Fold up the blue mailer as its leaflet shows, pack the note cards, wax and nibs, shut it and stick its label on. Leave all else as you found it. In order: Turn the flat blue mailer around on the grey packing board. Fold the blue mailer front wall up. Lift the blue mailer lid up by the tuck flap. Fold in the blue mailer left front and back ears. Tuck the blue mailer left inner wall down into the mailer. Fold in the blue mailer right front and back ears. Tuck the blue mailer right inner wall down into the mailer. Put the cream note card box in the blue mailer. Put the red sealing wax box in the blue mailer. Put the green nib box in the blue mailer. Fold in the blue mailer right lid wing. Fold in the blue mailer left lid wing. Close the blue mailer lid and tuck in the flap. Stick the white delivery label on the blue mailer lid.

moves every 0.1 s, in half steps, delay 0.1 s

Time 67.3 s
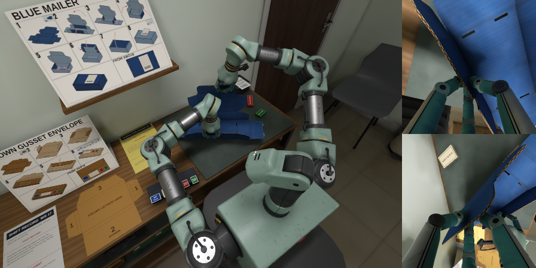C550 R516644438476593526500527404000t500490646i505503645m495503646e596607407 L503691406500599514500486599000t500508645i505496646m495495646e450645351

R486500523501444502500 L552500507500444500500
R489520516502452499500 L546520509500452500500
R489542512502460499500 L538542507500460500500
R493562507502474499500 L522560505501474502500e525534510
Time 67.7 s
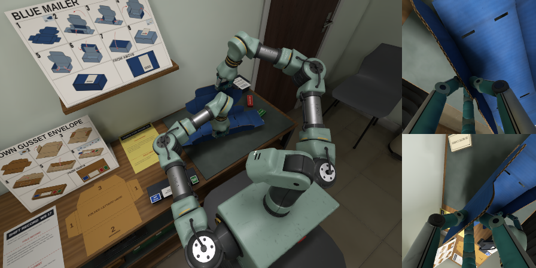C550 R513646442468593517532527409000t500490646i505503645m495503646e595611409 L512693407495599513467487594000t500508645i505496646m495495646e460647356

R497562502e501530513 L510560501e509532504
R499544498e505528511 L501542497
hold
R498502494
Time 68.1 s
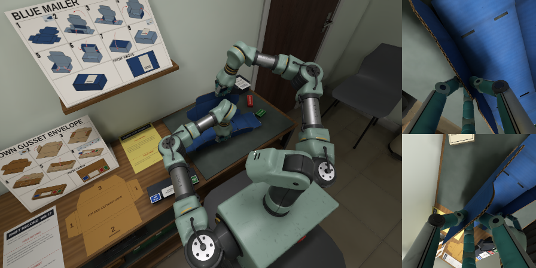C550 R513656443467593514539527412000t500490646i505503645m496503646e597616411 L514703408494599513460486590000t500508645i505496646m495495646e463652357

hold
L500498496499500498500
hold
hold
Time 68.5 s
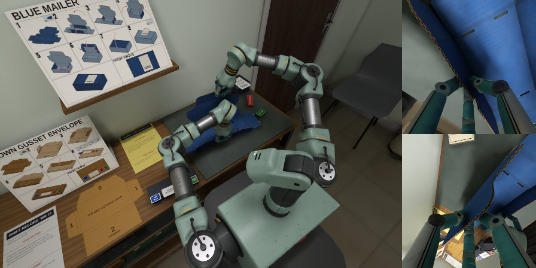C550 R513656443467593514539527412000t500490646i505503645m496503646e597617411 L514703408494599513460486591000t500508645i505496646m495495646e463653357

L499498498
Lt500482489i476515480m523514481
Lt500497499i495503498m504503498
Lt500501500i501500500m499500500
Lt500502500i502499500m498499500
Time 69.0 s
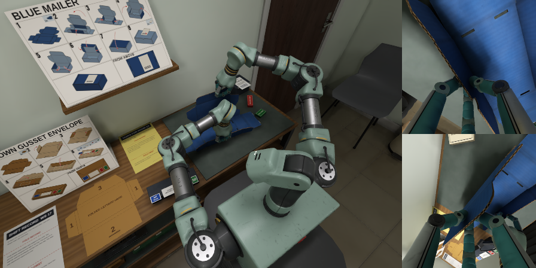C550 R513656443467593514539527412000t500490646i505503645m496503646e597617411 L514703408494599513460486591001t500509646i505495647m494494647e463653357

Lt500503499i503499499m498499499
Lt500506500i507497499m494498499
Lt500517501i516492499m485493500
Li517492500m484492500
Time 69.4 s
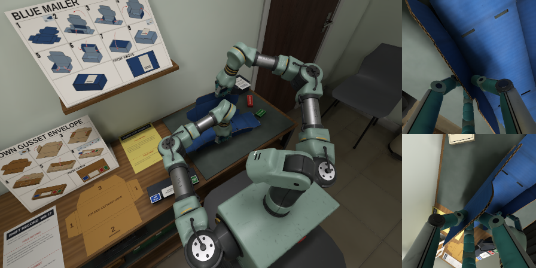C550 R513656443467593514539527412000t500490646i505503645m496503646e597617412 L514703408494599512460486591011t500515646i510493646m490492646e463653357

Li511495500m489495500
L500498496t500503500m495498500
hold
hold
R499498498 L499496498
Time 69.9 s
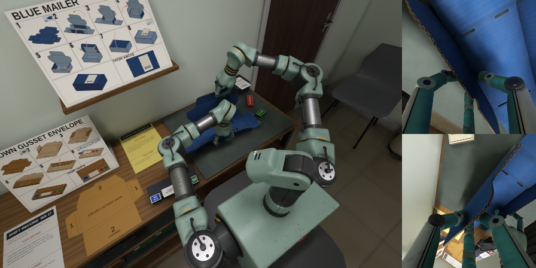C550 R513656443467593514539527412000t500490646i505503645m496503646e597617412 L514703408494599512460486591039t500528646i524486646m476486646e463653357

R497500502502504499500 L498492501
R495500503502506499500 L497482499
R493500504502508499500 L497464492
R495500503500506500500 L496444479
L494428461
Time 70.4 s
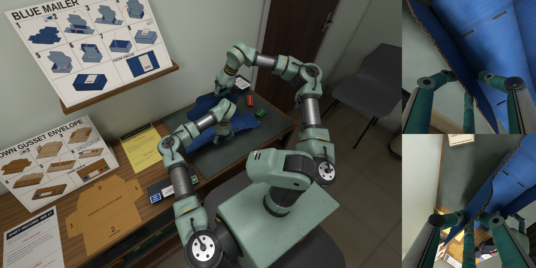C550 R512656444467593515537527411000t500490646i505503645m496503646e596617412 L514701408494599512460486591039t500528646i524486646m476486646e463651357

L493432455
R498500497502502499500 L492454465
hold
R496500498
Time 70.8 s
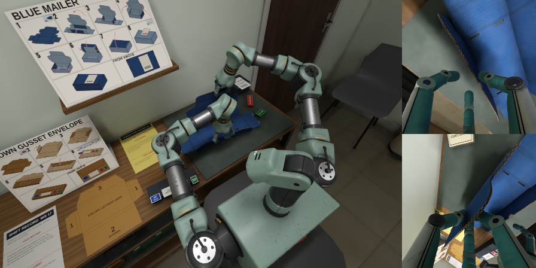C550 R512656444467593515536527411000t500490646i505503645m496503646e596617412 L513690402494599513460486590039t500528646i524486646m476486646e459644355

hold
hold
L500502500503500501500t500499500
L504516510512504504500t500498499i497502499m502501499
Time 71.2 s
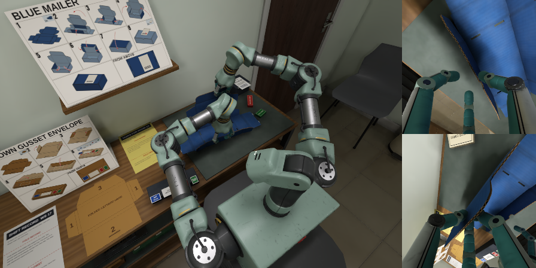C550 R512657445467593515535527410000t500490646i505503645m496503646e595617412 L513690402494599512460486591039t500528646i524486646m476486646e459643355

R497502495 L507536519520508509500t500494498i492504497m507504498
L507550526523508509500t500500501i500500501m500500501
L503550527517506508500t500502501e508528505
L493532530e507512503
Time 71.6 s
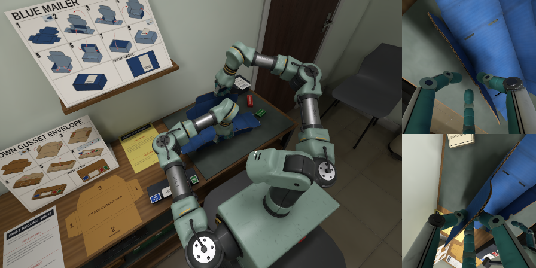C550 R512656444467593515535527410000t500490646i505503645m496503646e595617412 L514695405491597522464477590031t500524646i520488645m480488645e460647356

R498502497 L487508535i502499500
L484494539502500499500
L483492540
L483498540
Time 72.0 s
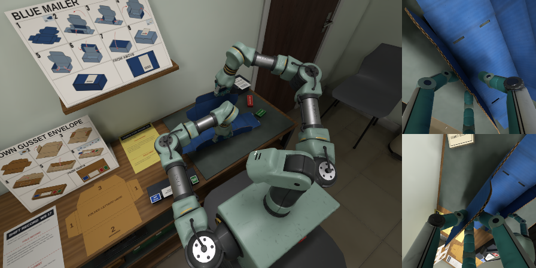C550 R512657444467593516535527410000t500490646i505503645m496503646e596617412 L512699411489596525465473590039t500527647i523486647m477486647e461647356

L483506537m499501500
L485514536i500502500
L485520533
L488524529
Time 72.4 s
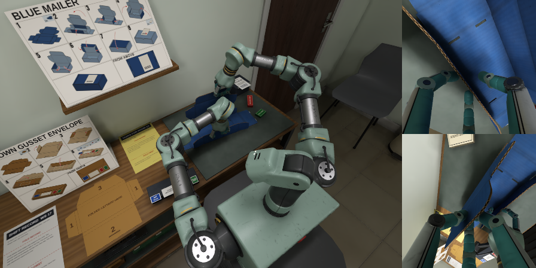C550 R512657445468593515535527410000t500490646i505503645m496503646e595618412 L509700418490596525465473590039t500527647i524486647m477486647e463648357

L489526524
L492528517
L493526512
Rt500529479 L496520505m500502499
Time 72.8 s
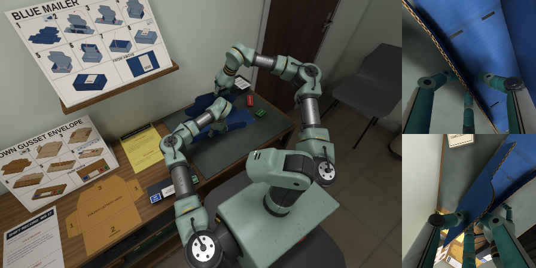C550 R512657444468593516535527410000t500490645i505503645m496503646e596618412 L507705423490596525465473590039t500527647i524487647m476485647e465651357

L497514502
Li499500500
hold
hold
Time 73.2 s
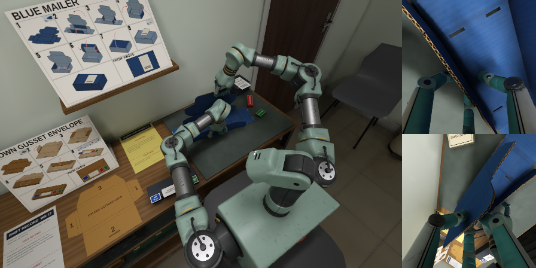C550 R512657444468593516535527410000t500490645i505503645m496503646e596617412 L507708424490596526465473590039t500527647i524486647m476486646e465654357

L499498498m500503500
hold
hold
hold
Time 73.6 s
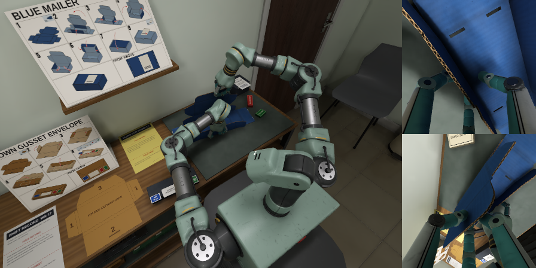C550 R512657444468593516535527410000t500490645i505503645m496503646e596617412 L507708425490596526465472590039t500527647i523486647m476486646e465654357

Lm500503501
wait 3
L500494496
L502478489
L507458477m499503499
L514446463
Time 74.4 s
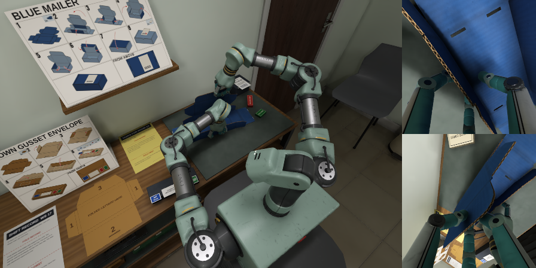C550 R512657445468593516535527410000t500490645i505503645m496503646e596618412 L507707424490596526465472590038t500527647i523486647m476487647e465653357

L517450449m500502499
L520464442m500499500
L520478442
L516484452m500498500
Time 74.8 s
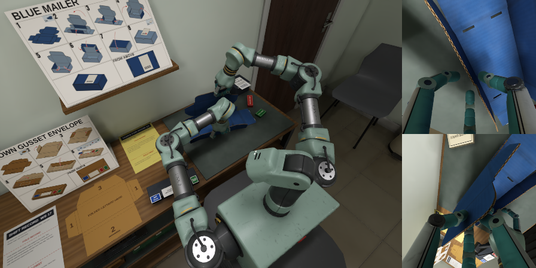C550 R512657444468593516535527410000t500490645i505503645m496502646e596617412 L510699416490596526465472589038t500527647i523486647m476488646e462647356

L511480462
L498458468m500499500
L489440471e485468491
L484446479
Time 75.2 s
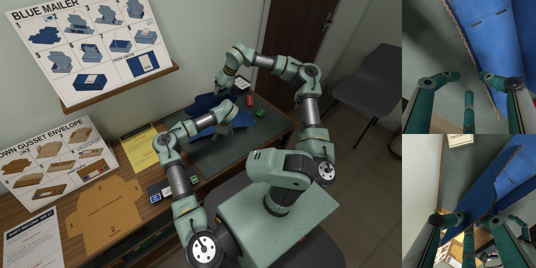C550 R512657445468593516535527410000t500490645i505504645m495502646e596617412 L512695409490596526465472589038t500527647i523486647m476487646e460645355

L491470487
L497490495
hold
hold
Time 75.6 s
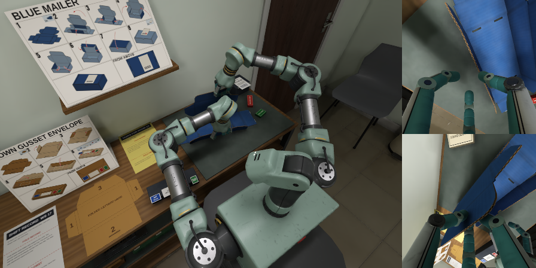C550 R512657444468593516535527410000t500490645i505504645m495502646e595618412 L510689407490596526465472589038t500527647i523486647m476487646e458641354

hold
R500498496
hold
R500500496
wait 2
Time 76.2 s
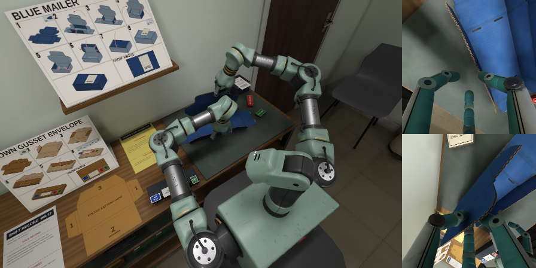C550 R512657444468593516535527410000t500490645i505504645m495502646e596618412 L510689408490596526465472590038t500527647i523486647m476487646e458641354

hold
L489516516511510502500
L479538535520520506500
L475566542520520506500
L482574535
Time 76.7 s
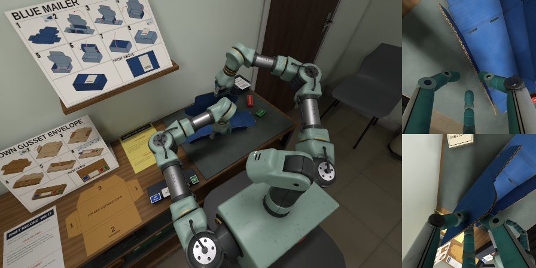C550 R512657444468593516535527410000t500490645i505504645m495502646e596618412 L509692410490595531470467590038t500527647i523486647m476487646e456643354

L491556520
L498528508
hold
hold
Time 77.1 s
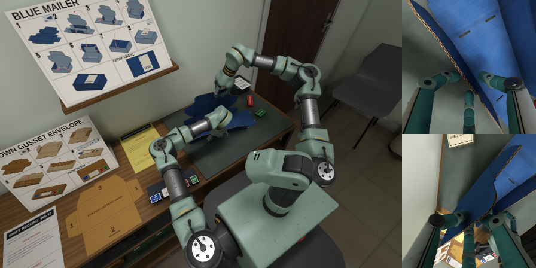C550 R512658445468593516535527410000t500490645i505504645m495502646e596618412 L507703416490593536475463589038t500527647i523486647m476487646e455651354

R500496496
hold
hold
L499496498
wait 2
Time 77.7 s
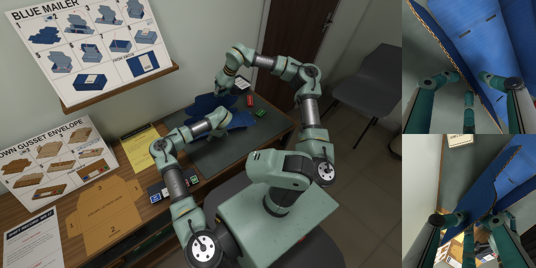C550 R512657444468593516535527410000t500490645i505504645m495502646e596618412 L507703416490593536475463589038t500527647i523486647m476487646e455651354

L499496498498500501500t500495500i496503500m504502500
L498498501
Lt500495500i496503500m504502500
L498498501t500495500i495502500m504502500
Lt500495500i495502500m504502500
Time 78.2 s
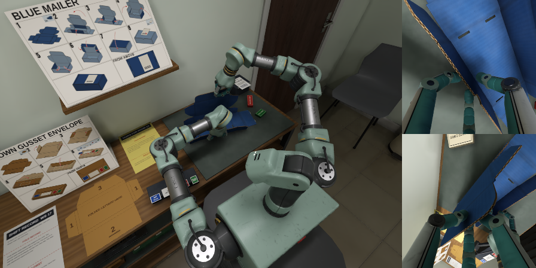C550 R512657444468593516535527410000t500490645i505504645m495502646e596618412 L506703416489593535475463590030t500523647i520489647m480488646e456651354

Lt500495500i495502500m504502500
L499496498t500495500i495503500m504502500
Lt500495500i496503500m504502500
L497496499t500495500i495503500m504502500
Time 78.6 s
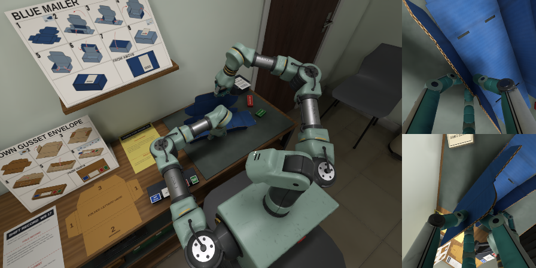C550 R512657444468593516535527410000t500490645i505504645m495502646e596618412 L506703417490593535475463590018t500516647i514492647m484491647e456651354

Lt500495500i495503500m504503500
L498496501t500495500i495504499m504503500
Lt500495500i494504499m504503500
Lt500500499i494504499m501500500
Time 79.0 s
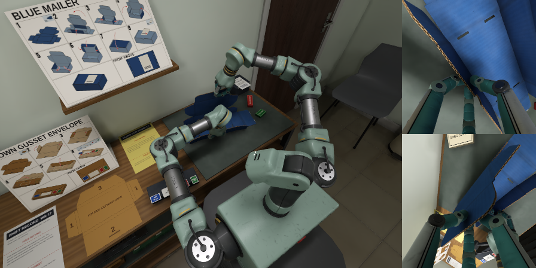C550 R512657444468593516535527410000t500490645i505503645m495502646e596618412 L506703417490593535475463590008t500510647i510494648m488493647e456651354

L501496497499500498500t500493496i492506494m508505495
R500496496 L501496494t500481489i479515483m522513484
R500496496500498500500 L505494490497498499500t500471480i469520468m532519471
R500492493 L509494480497494499500t500470478i467521465m533520468
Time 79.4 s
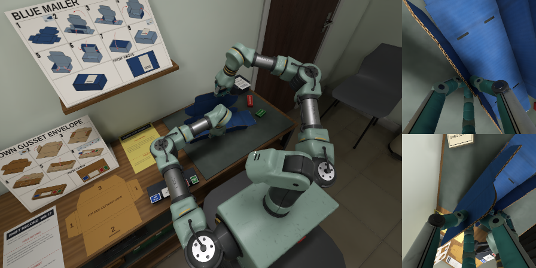C550 R512657444468593516535527410000t500490645i505504645m495502646e596618412 L506702417490593535475464590000t500509646i505495646m493495645e456651354

R501492490500496500500 L516492473494490499500
R500490488502496499500 L519494467493488497500
R498492489502494499500 L522494464492488498500
R496496490 L523494462491488496500m531520469
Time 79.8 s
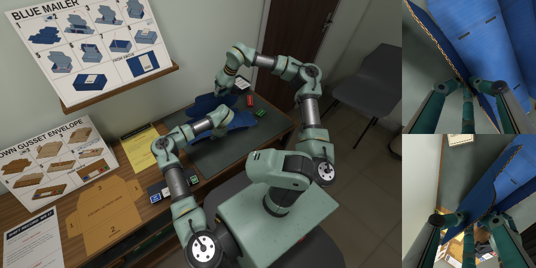C550 R512657443467593515537527411000t500490645i505504645m496503646e596618411 L509702413489594531470467589000t500507646i504495645m495495644e457650355

R495500489500496500500 L523494462491488496500
R495500489500496500500 L519496467493488497500
R495500489 L516496473494490499500
R497500492 L511498481496492498500
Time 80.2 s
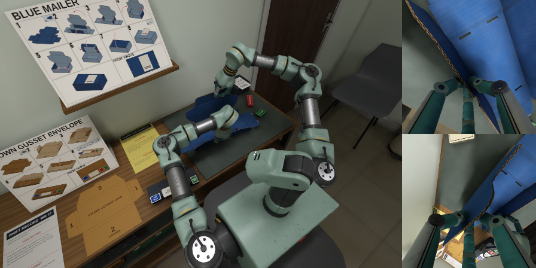C550 R512657442467593514539527412000t500490645i505503645m496503646e596617411 L513702407489596526463472589000t500507645i504495645m495495644e459649355

R497502492503498501500 L506500487
R498500497
R498500497 L501498494
hold
